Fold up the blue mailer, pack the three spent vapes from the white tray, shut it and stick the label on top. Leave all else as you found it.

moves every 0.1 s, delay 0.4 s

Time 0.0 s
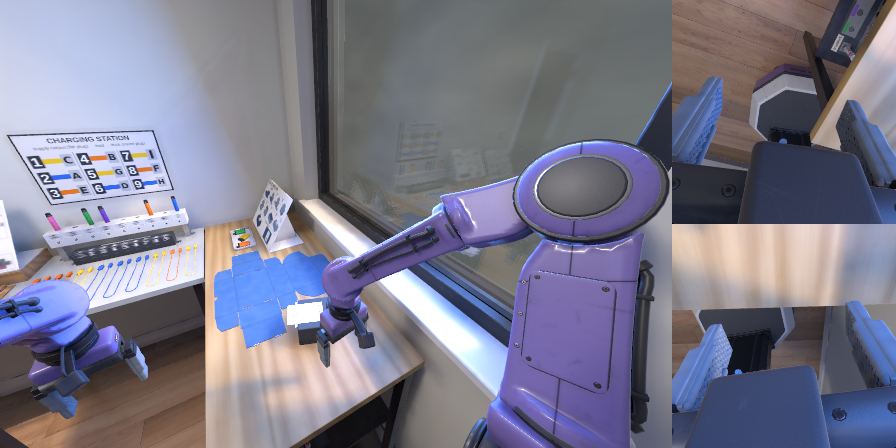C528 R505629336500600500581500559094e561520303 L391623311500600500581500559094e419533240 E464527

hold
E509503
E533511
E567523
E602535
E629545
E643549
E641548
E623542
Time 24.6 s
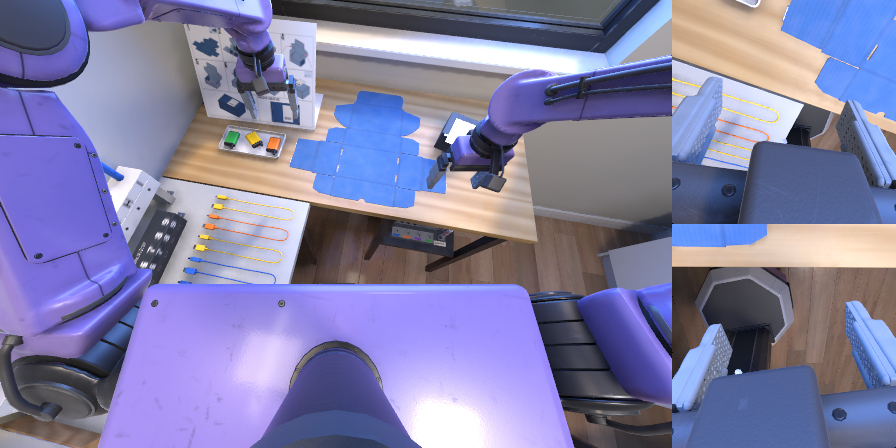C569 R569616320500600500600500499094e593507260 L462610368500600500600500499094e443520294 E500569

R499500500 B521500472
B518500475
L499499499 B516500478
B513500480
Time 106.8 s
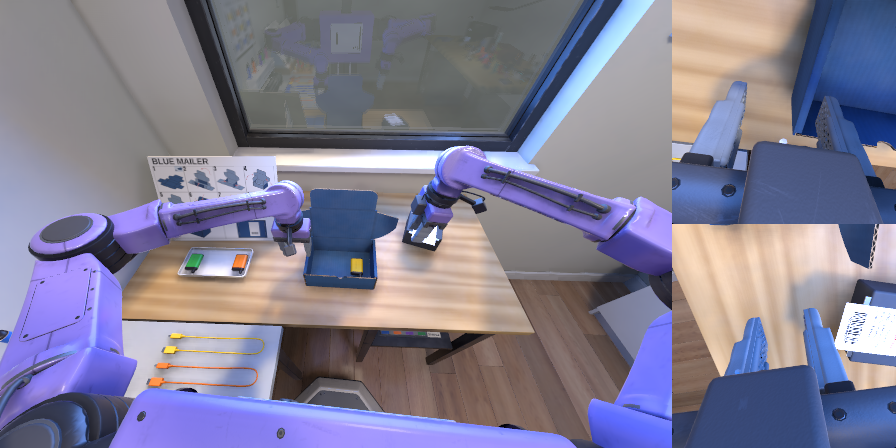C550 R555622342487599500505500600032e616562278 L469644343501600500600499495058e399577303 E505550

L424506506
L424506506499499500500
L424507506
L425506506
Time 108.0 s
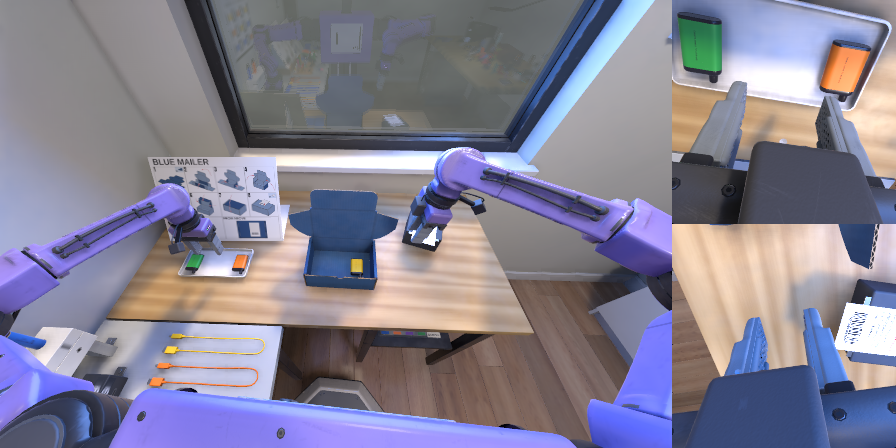C550 R555622342487599500505500600032e616563278 L400650348501600500600499496058e373578271 E505550

hold
hold
hold
hold
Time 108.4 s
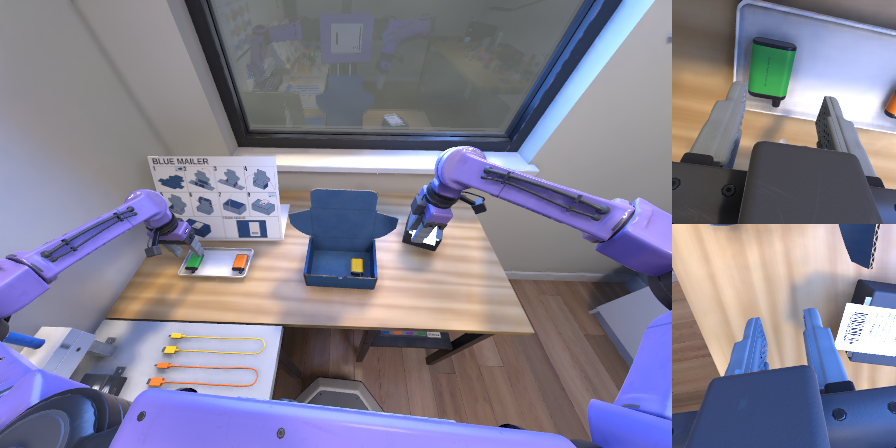C550 R555622342488599500505500600032e616562278 L383656350500600500600500497058e372579269 E505550

L499517500
L499531500
L499536500
L499529500
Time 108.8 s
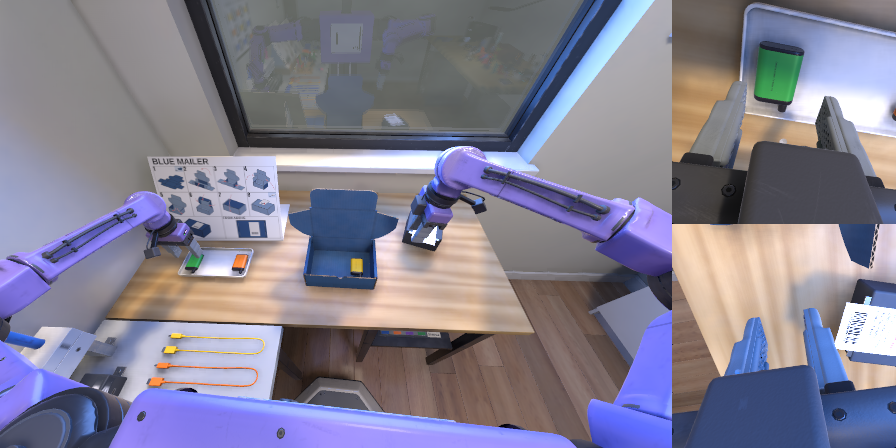C550 R555622342487599500505500600032e616562278 L382656350500600500600500497058e372579269 E505550

L501517500
L502509500500500500500
L503508500
L502510500
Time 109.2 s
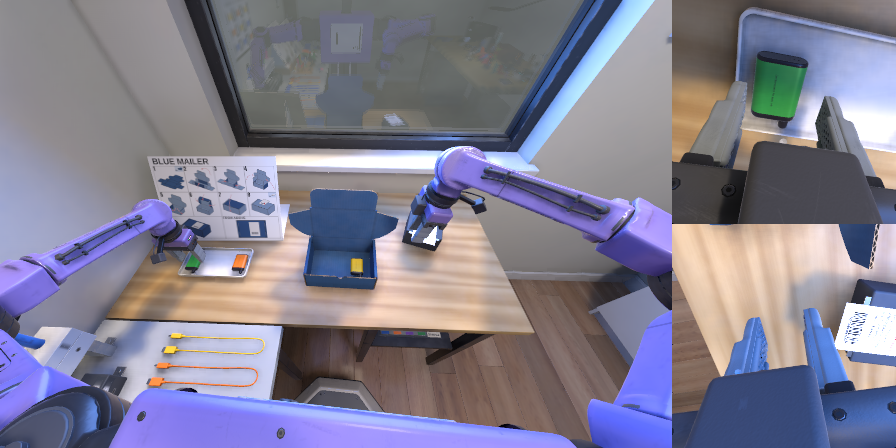C550 R555622342488599500505500600032e616562278 L382665350500600500600500497058e373580271 E505550

L501509500
L500506500
hold
L500500499500500500480
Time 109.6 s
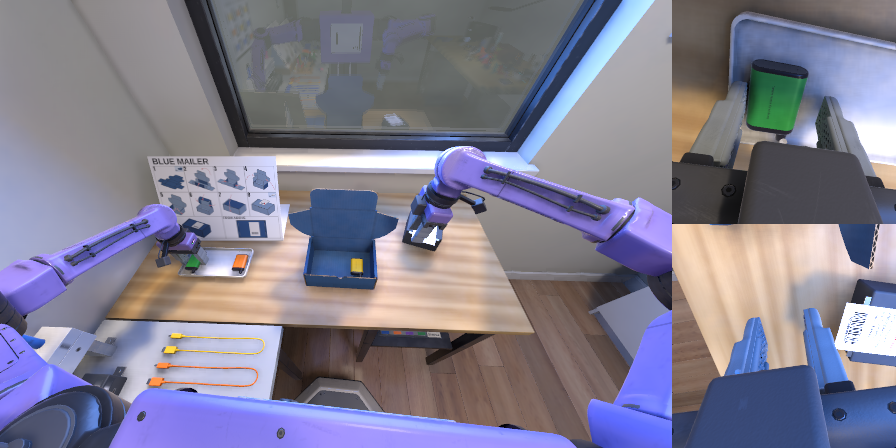C550 R555622342488599500505500600032e616562278 L382668350500600500600500497058e374582273 E505550

hold
hold
hold
hold
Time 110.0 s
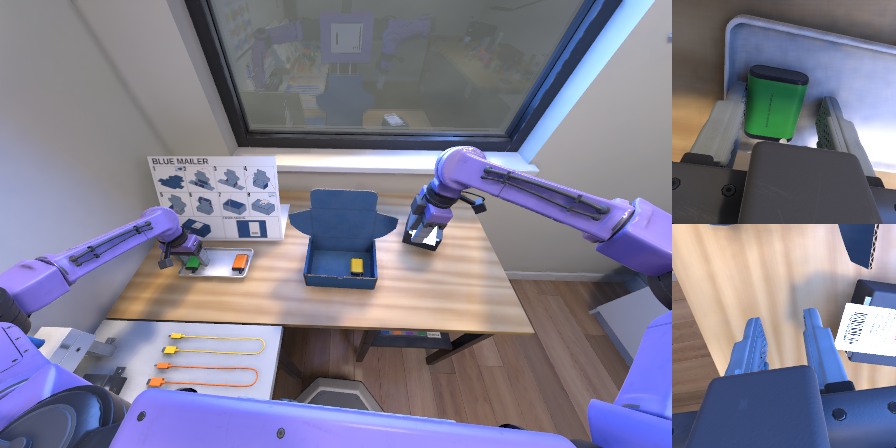C550 R555622342488599500505500600032e616562278 L382670350500600500600500497058e374582273 E505550

L500500500500500500496
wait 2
L501478500
L504458500
L517445499
L533448497
L550462495500501500500
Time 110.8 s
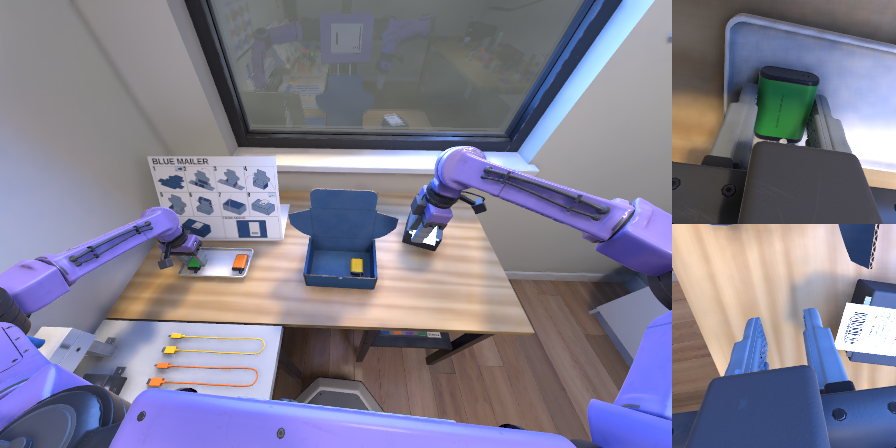C550 R555622342488599500505500600032e616562278 L382670350500600500600500497041e374582273 E505550

L562475494
L569485494e505500510
L572489494e507501516
L572491493e509503519
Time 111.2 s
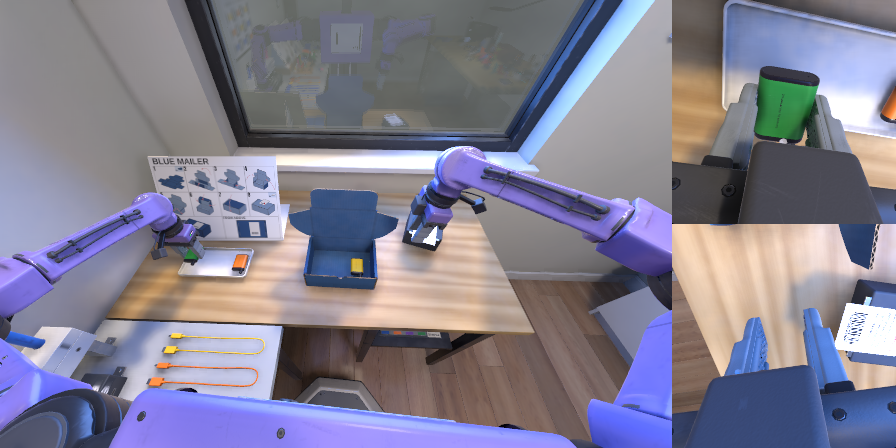C550 R555622342488599500505500600032e616562278 L388656350500600500600500497041e372579270 E505550

L572491493
L572491493499501499500
L572491493
L572491493
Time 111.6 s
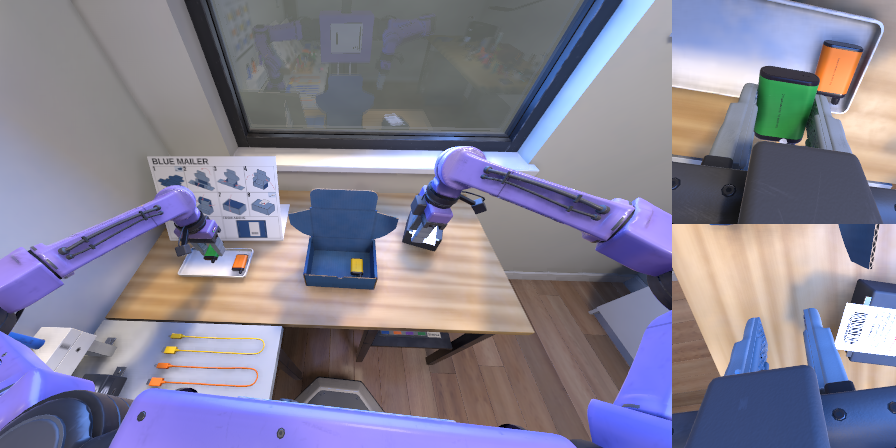C550 R555622342488599500505500600032e616562278 L408650347500600500600500496041e373578272 E505550

L572491493500501500500e524499534
L572491494e528500536
L572492494e532500537
L573493496e538499539
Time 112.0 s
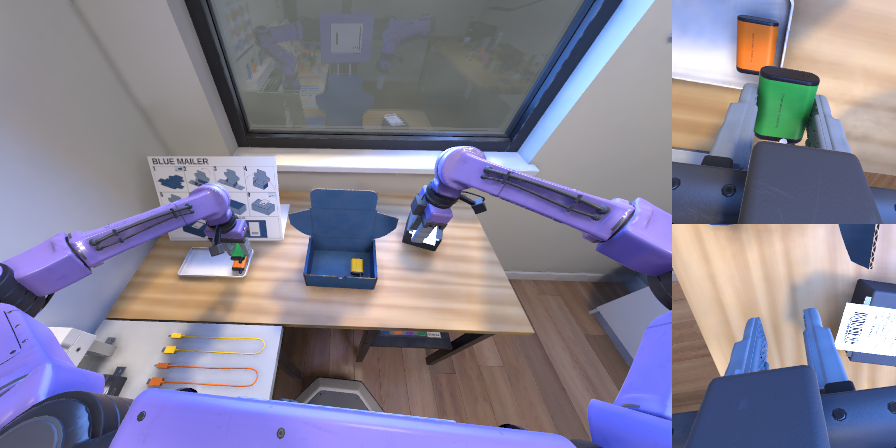C550 R555622342488599500505500600032e616562278 L430647345500600500600500495041e377578280 E505550

L573494499e541497538
L573496501500501499500e547497538
L572498503e550499535
L572498504e555501533
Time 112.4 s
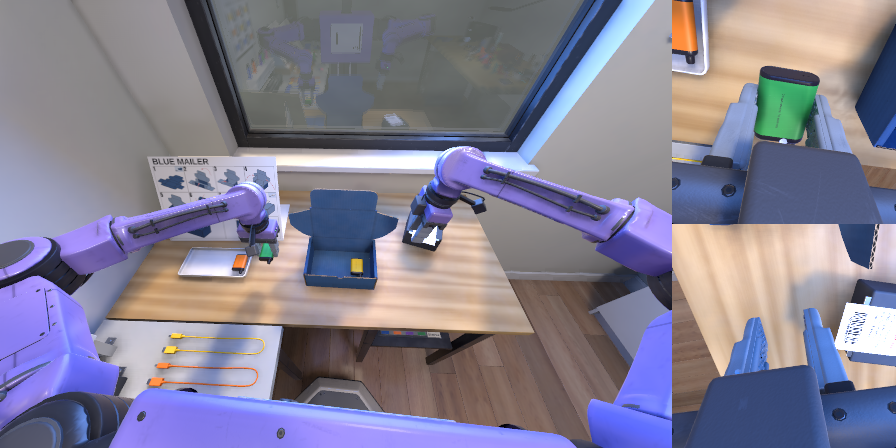C550 R555622342488599500505500600032e616562278 L453645343499600500600501495041e386578291 E505550

L572498505e559501530
L572501505e561502526
L570507505e561505521
L558524504e552515514
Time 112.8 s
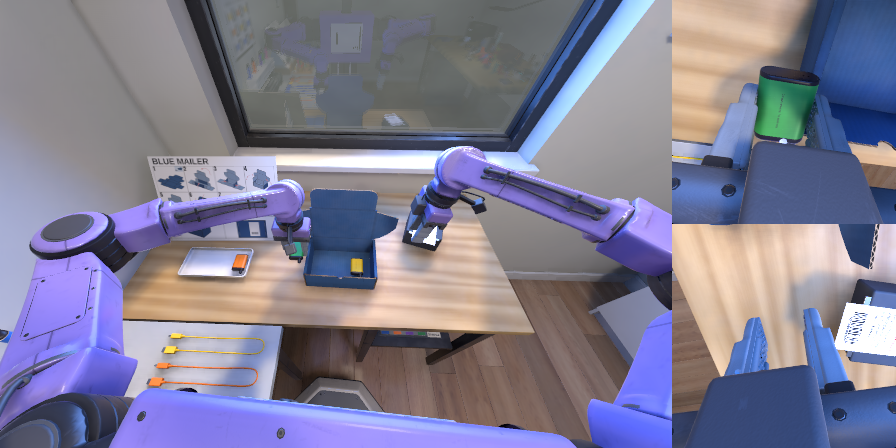C550 R555622342488599500505500600032e616562278 L475644343500600499600500494041e400577303 E505550

L542542503e541523508
L524558502e527531502
L511565501e517535498
L503558501e511531497
